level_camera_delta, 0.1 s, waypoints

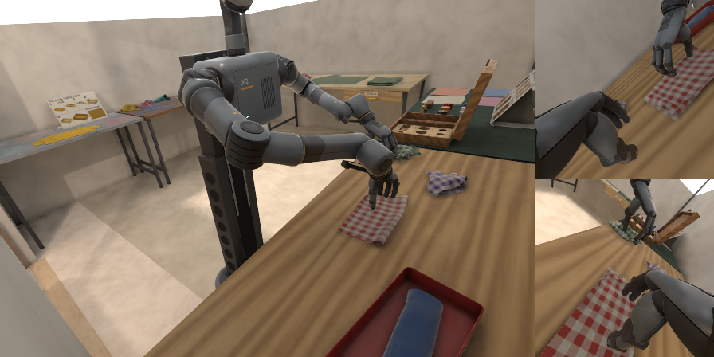R 312 512 744, 0 100 0, 65 0 76, 70, tips 17 4 123, 27 90 125, 6 90 125, -16 90 121. L 401 466 987, 8 99 -11, -62 14 77, 40, tips 16 -18 123, 26 -75 125, 6 -75 124, -15 -75 121. Base. Camera 1379, -5 47 88, 99 11 0

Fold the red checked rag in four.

R504501501500496500501t500499500i500500500m500500500r500500500 L501499503500500500501t500500500i500500500m500500500r500500500 B500500500
